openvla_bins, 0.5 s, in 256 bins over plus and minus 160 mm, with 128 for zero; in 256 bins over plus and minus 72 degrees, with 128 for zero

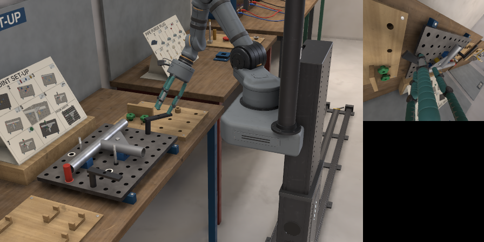R -80 -56 1869, -46 88 7, 57 35 -74, 54. Base. Camera 917, -4 -89 -45

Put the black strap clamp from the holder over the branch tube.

125 133 129 128 128 128 107 128 128 128
